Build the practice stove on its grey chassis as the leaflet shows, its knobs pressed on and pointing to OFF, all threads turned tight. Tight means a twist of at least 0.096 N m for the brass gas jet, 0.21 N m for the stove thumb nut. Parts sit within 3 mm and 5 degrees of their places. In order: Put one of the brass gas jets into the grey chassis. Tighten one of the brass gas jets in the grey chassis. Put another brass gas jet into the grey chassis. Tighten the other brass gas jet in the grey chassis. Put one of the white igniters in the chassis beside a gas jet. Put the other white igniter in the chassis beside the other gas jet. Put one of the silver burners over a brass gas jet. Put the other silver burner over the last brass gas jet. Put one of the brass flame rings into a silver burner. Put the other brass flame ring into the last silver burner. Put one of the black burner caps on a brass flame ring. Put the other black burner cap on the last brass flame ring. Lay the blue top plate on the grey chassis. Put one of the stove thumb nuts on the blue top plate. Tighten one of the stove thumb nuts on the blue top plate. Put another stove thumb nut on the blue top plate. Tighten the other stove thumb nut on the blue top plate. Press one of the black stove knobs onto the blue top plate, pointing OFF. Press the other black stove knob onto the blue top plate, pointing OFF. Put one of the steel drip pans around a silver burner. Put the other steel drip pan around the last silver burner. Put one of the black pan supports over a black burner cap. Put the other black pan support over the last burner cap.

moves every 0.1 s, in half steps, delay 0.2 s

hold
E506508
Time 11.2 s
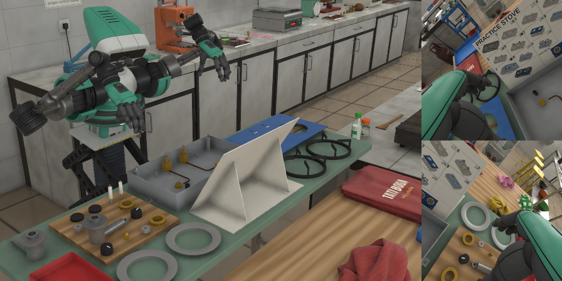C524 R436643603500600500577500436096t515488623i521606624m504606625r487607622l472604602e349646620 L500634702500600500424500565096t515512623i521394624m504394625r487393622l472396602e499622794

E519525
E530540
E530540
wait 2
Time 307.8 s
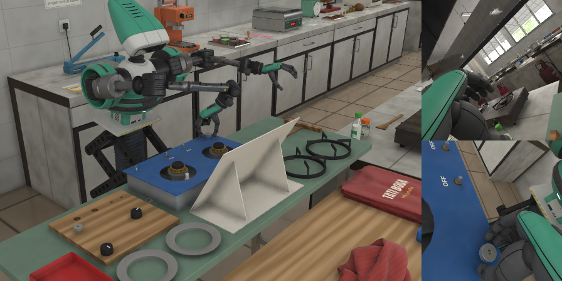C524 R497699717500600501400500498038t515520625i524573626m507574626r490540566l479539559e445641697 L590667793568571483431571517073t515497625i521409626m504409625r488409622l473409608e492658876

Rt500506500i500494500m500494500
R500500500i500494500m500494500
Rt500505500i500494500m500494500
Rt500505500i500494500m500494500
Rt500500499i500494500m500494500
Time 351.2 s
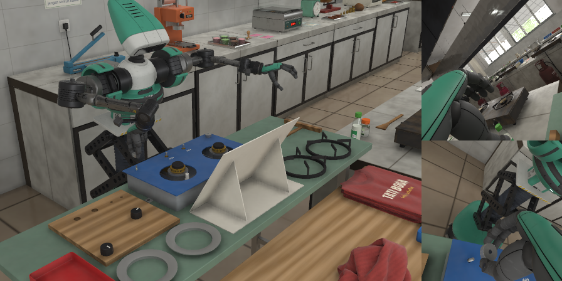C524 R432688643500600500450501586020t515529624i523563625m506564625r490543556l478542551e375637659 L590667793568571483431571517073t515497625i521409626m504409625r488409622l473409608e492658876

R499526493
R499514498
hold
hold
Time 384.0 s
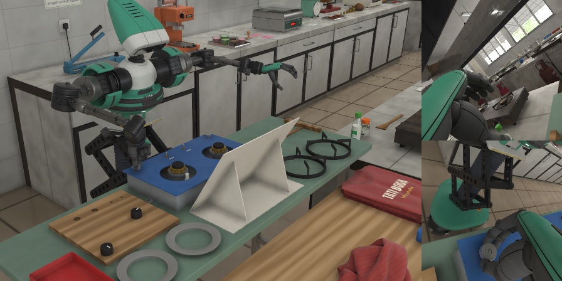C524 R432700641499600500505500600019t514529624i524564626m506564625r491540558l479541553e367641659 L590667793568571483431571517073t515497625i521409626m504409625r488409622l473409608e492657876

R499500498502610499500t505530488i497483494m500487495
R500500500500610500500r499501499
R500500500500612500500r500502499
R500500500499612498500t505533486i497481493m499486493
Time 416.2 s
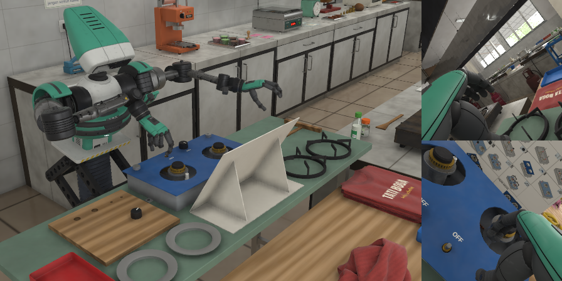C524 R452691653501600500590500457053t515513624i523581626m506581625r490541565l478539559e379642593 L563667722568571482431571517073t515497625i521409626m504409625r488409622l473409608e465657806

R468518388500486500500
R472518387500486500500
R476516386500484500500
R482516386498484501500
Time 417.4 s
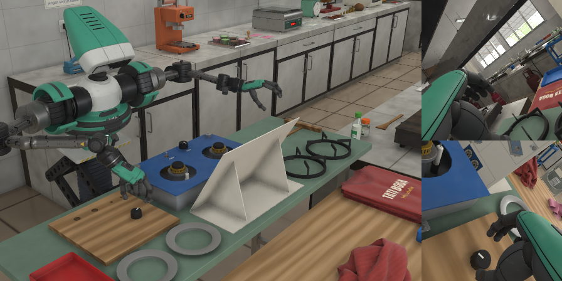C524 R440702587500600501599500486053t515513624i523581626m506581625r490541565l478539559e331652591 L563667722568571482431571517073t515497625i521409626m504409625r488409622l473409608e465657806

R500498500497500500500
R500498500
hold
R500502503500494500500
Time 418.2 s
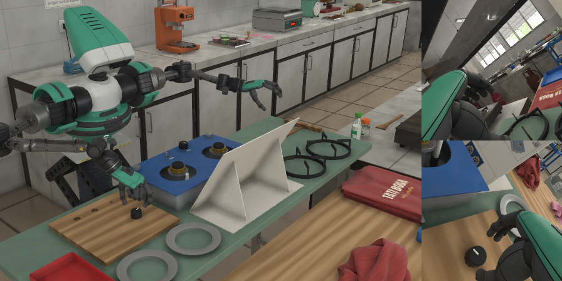C524 R440704584500600500600500491053t515513624i523581626m506581625r490541565l478539559e332653591 L563667722568571482431571517073t515497625i521409626m504409625r488409622l473409608e465657806

R498526501500478500500
R498528501500486500500
R498528501
R498522501500498500500
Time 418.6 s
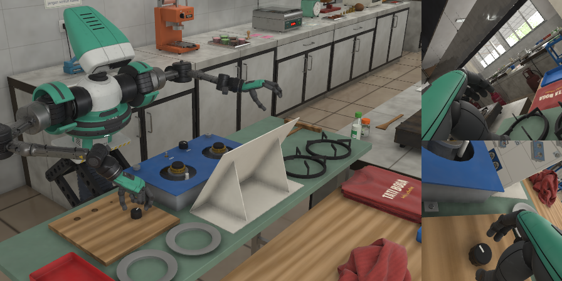C524 R440709584500600500599500514053t515513624i523581626m506581625r490541565l478539559e333655590 L563667722568571482431571517073t515497625i521409626m504409625r488409622l473409608e465657806

R500512500
hold
hold
hold
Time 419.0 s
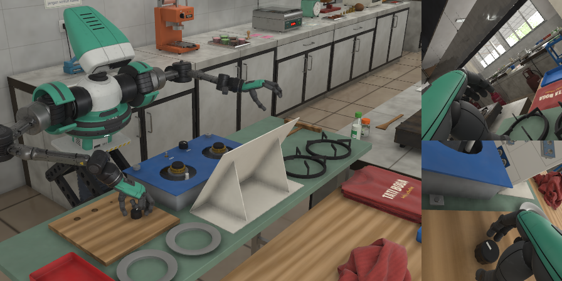C524 R439713584500600500599500517053t515513624i523581626m506581625r490541565l478539559e334656590 L563667722568571482431571517073t515497625i521409626m504409625r488409622l473409608e465657806

Rt500505500i500495500m500495500
hold
Rt500505500i500495500m500495500
Rt500504500i500494500m500495500
Rt500504500i500494500m500495500
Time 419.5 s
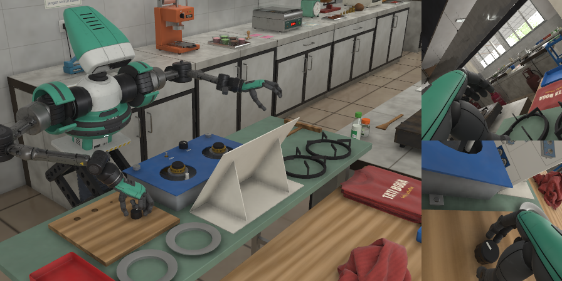C524 R440713584500600500599500517046t515516624i523577626m506577625r490541565l478539559e334656590 L563667722568571482431571517073t515497625i521409626m504409625r488409622l473409608e465657806

Rt500504500i500494500m500495500
Rt500504500i500494500m500495500
Rt500504500i500493500m500495500
Rt500500499i500498499m500495500
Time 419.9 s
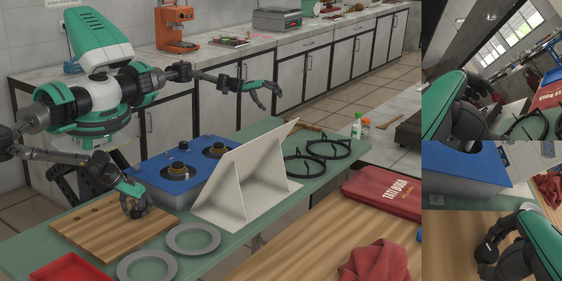C524 R440713584500600500599500517034t515521625i524570626m506570625r490541565l478539559e334656590 L563667722568571482431571517073t515497625i521409626m504409625r488409622l473409608e465657806

Rt500502500i500497499m500499500
Rt501512498i499494499m500497499l500500499
Rt502523495i499489498m500493497r500500497l501500497
Rt503529492i498486496m499489495
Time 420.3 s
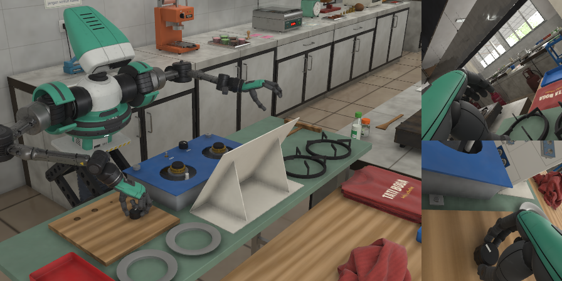C524 R440713584500600500599500517032t515520625i524567626m506567626r490541565l478539559e334656590 L563667722568571482431571517073t515497625i521409626m504409625r488409622l473409608e465657806

Rt502527492i498485495r500500497l501501497
Rt502527492i498484495m499487495r500500497l501501498
Rl500500498
Rr500500497l500500498
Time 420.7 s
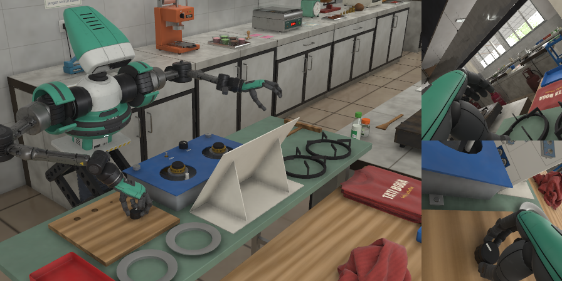C524 R440713584500600500599500517028t515523624i524566626m506567625r490541562l479540556e334656590 L563667722568571482431571517073t515497625i521409626m504409625r488409622l473409608e465657806

hold
Ri497486496r500501497l500501498
hold
hold
R501482502500504500500r499501498l500501499
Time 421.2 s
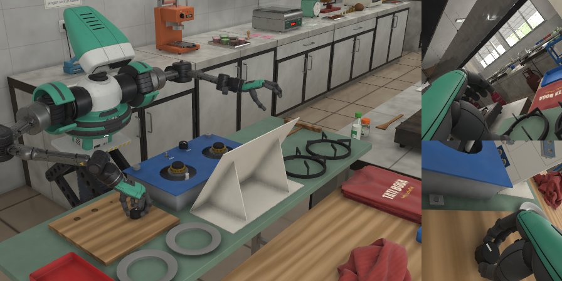C524 R440713584500600500599500517028t515523624i525565626m506567625r491541558l479540553e334656590 L563667722568571482431571517073t515497625i521409626m504409625r488409622l473409608e465657806

R501464504500510500500
R503452519500522500500
R504450533500532500500
R508452546500538500500e496480501
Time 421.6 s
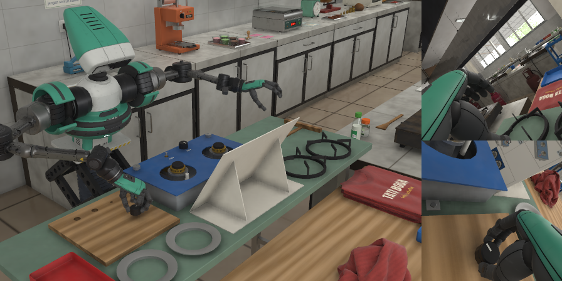C524 R440709585500600500599500512028t515523624i524566626m506567625r490542556l478541551e333655590 L563667722568571482431571517073t515497625i521409626m504409625r488409622l473409608e465657806

R510460555500538500500e504480499
R511466559500538500500
R511470559500538500500
R512472561500540500500
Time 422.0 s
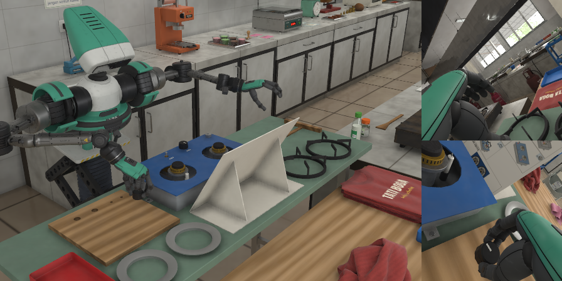C524 R441700594500600500599500485028t515523624i524566626m506567625r490542556l478541551e332651591 L563667722568571482431571517073t515497625i521409626m504409625r488409622l473409608e465657806

R512472563500540500500
R512474563501540502500
R512476563503538500500
R510478565502538499500
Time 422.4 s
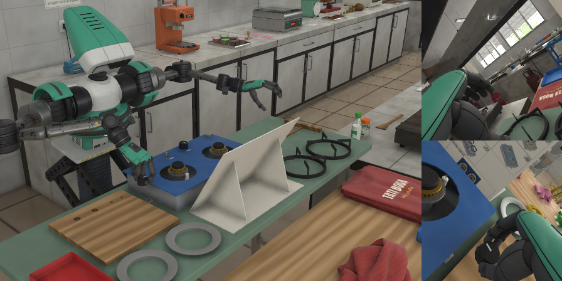C524 R444694607500600499591500458028t515523624i524566626m506567625r490542556l478541551e339649589 L563667722568571482431571517073t515497625i521409626m504409625r488409622l473409608e465657806

R510478565500538500500e582472501
R510478565500540500500e589466506
R512478563501540502500
R512478563501538502500
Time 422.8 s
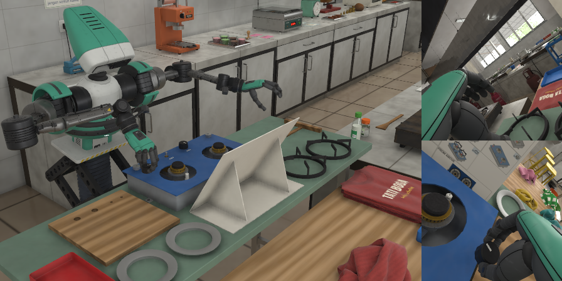C524 R446689621500600500576499435028t515523624i524566626m506567625r490542556l478541551e354645588 L563667722568571482431571517073t515497625i521409626m504409625r488409622l473409608e465657806

R512476563500538500500
R510478565500538500500e589454537
R510478565501538502500e584432549
R512478563501538502500e573428558
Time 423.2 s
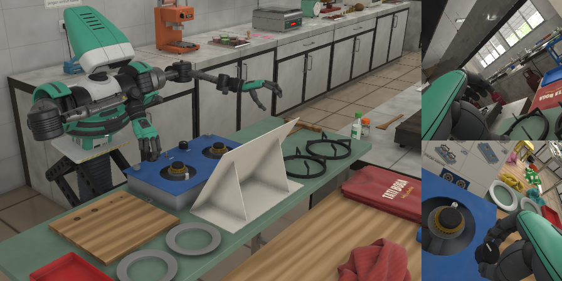C524 R448685632500600500557500418028t515523624i524566626m506567625r490542556l478541551e373639592 L563667722568571482431571517073t515497625i521409626m504409625r488409622l473409608e465657806

R512478563500540500500e567428566
R512480563500540500500e561430574
R510480565500538500500e553436578
R509488566501538502500e552460574
